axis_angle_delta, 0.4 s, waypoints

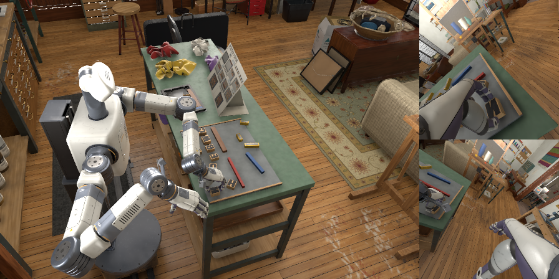R 403 -381 270, 0 0 -100, 100 0 0, 96, tips 15 -12 123, 21 106 124, 4 106 125, -13 107 122, -28 104 102. L 530 -124 41, 0 0 -100, -98 -21 0, 41, tips 15 -19 124, 24 -75 125, 7 -75 125, -10 -40 66, -22 -39 60. Base. Camera 403 -1016 1249, 7 71 -70, 100 -7 3

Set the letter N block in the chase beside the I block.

right position: 0.0 0.0 0.0
left position: 0.0 0.0 -0.6; rotation: -0.52 -0.85 0.04 0.1; gripper: 2.5; thumb: 0.1 -0.7 -0.1; index: 0.0 0.3 0.0; middle: 0.0 0.3 0.0; ring: 0.0 0.0 -0.1; little: 0.1 0.0 -0.1
